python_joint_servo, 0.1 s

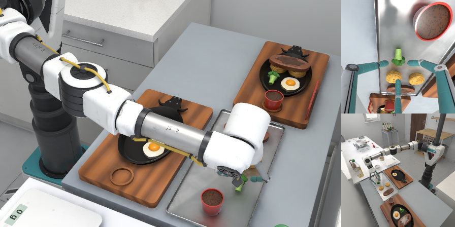R joints 93 27 -94 24 -62 90 21, 754 -224 897, -4 42 -91, -90 37 21, 57, tips 0 -35 199, 30 17 200, -30 18 200. Torso joints 284. Base. Camera 857 -993 1763, -27 69 -67, 93 36 0
arm.servo_j([1.629, 0.480, -1.640, 0.427, -1.079, 1.573, 0.364])
arm.gripper.move(0.057)
arm.move_thumb(0.000, -0.035, 0.199)
arm.move_index(0.030, 0.017, 0.200)
arm.move_middle(-0.030, 0.018, 0.200)
torso.move(0.284)
base.move(0.000, 0.000, 0.000)

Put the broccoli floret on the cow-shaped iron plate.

arm.servo_j([1.612, 0.480, -1.638, 0.428, -1.079, 1.555, 0.363])
arm.move_middle(-0.030, 0.017, 0.200)
